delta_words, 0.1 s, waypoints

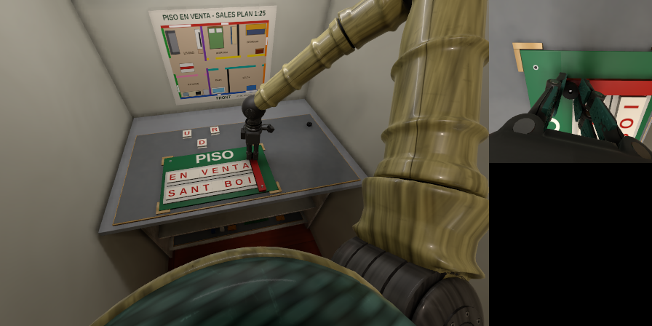R 36 598 592, 1 100 0, -8 0 -100, 25. Head -25 48. Camera 650, 0 74 67, 100 0 0

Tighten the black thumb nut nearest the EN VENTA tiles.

R up 1 near 1 cw 12 close 10 E502499
